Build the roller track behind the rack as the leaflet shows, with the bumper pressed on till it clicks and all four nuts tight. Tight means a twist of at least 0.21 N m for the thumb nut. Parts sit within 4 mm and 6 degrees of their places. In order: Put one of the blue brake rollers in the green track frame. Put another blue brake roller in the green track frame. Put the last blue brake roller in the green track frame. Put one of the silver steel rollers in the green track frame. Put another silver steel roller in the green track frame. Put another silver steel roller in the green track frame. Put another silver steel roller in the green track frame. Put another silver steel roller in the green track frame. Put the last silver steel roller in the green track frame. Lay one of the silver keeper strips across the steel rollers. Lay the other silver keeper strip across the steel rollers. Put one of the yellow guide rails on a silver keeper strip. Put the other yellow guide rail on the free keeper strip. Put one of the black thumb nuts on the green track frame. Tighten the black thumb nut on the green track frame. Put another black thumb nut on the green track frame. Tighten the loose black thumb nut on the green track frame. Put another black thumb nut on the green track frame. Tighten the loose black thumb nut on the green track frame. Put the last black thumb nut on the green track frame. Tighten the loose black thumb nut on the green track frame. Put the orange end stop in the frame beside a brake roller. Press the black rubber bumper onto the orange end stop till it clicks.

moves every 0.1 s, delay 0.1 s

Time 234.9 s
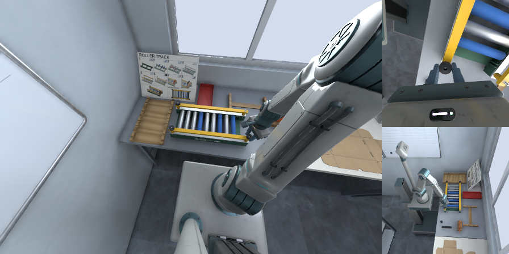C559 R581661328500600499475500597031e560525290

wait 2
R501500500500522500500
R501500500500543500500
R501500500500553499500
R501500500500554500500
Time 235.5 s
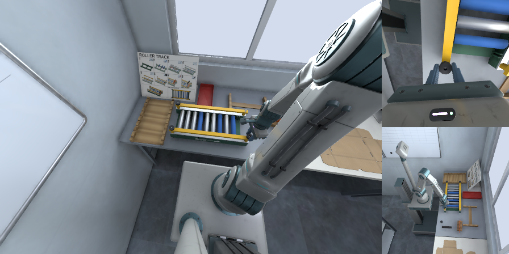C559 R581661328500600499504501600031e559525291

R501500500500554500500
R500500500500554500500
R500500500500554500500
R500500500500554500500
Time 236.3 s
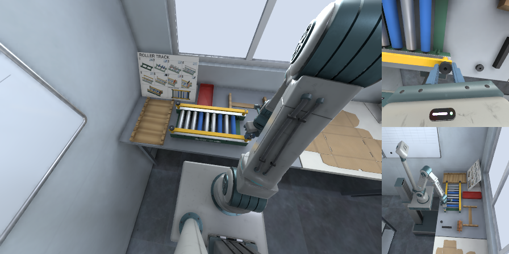C559 R581661328500600499600500498031e552526295

R501500500500553500500
R501500500501553500500
R501500500501554499500
R501500500500554500500
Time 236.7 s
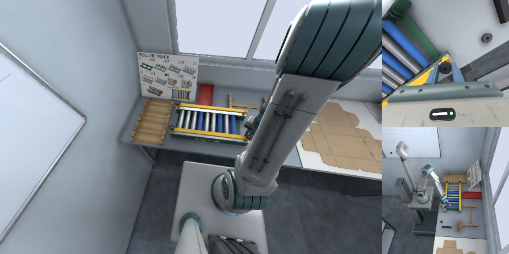C559 R581661328500600499570500428031e547527298

R501500500500554500500
R501500500500554500500e484504511
R501500499500554500500
R501501499500553499500
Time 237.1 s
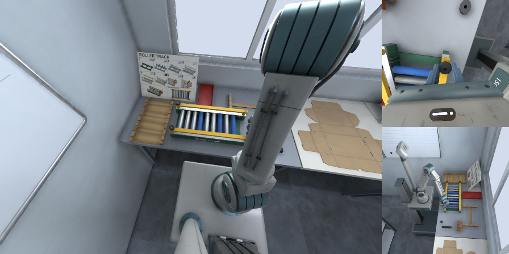C559 R581661328500600499509499400031e541528302

R501501499500553499500
R501501499500554499500
R501501499500554499500
R501501499500554500500e477512515
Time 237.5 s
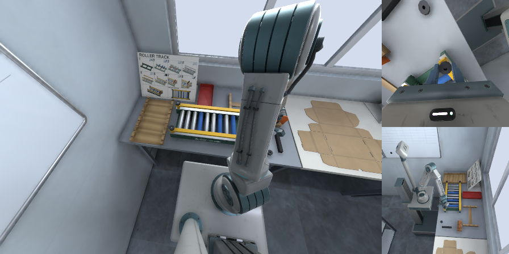C559 R581661328500600499429499429031e534531306

R501501499500553499500
R500501499500550499515
R500501499500532500511
R500501499500513500500
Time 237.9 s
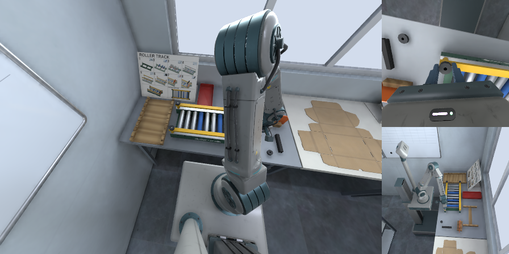C559 R581661328500600500400500498045e525536312

hold
R500500500499496499500
R500500500499477499500
R500500500500457500500
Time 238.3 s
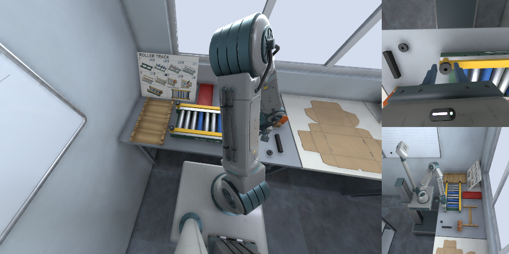C559 R581661328500600499400500508042e524536313

R501499500500447501500
R501499500500445500500
R500500500500445500500
R499500500500445500500
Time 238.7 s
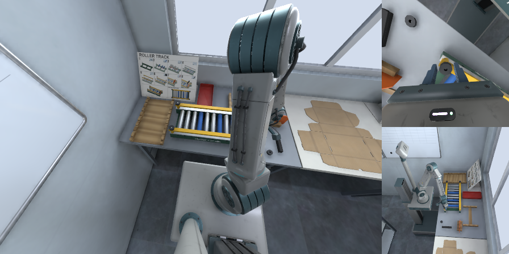C559 R581661328500600499418500442042e532532307

R500500500500445500500
R500500500500445500500
R500499500499445500500
R500499500499445500500
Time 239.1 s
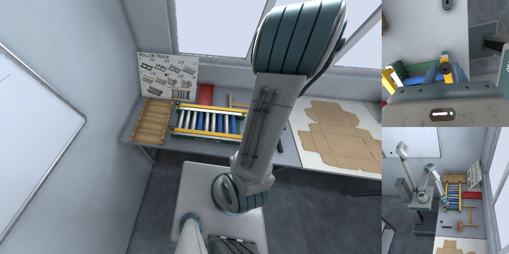C559 R581661328500600499485500401042e540528302

R500500500500445500500
R500500500500445500500
R501500500500445500500
R500500500499446500500e510498496
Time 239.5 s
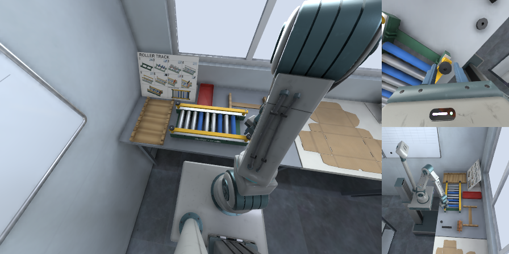C559 R581661328500600499560499420042e546527298

R500500500499446500500
R500500500500445500500
R500500500500445500500
R500500500500445500500
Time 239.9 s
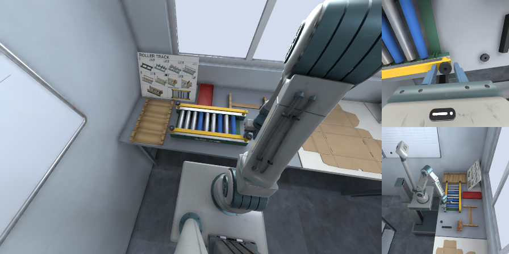C559 R581661328500600499599500487042e551526296

R500500500499445500500
R500499500499445500500
R500499500500445500500
R500500500500445500500
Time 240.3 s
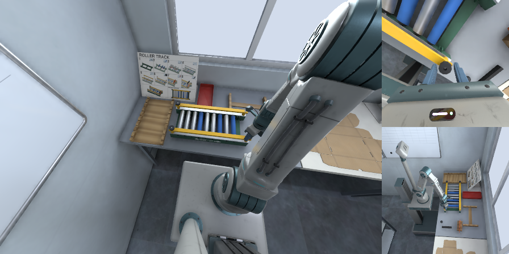C559 R581661328500600499584500554042e555526293

R500500500500445500500
R500500500500445500500
R500500500500445500500e506500496
R500500499500445500500
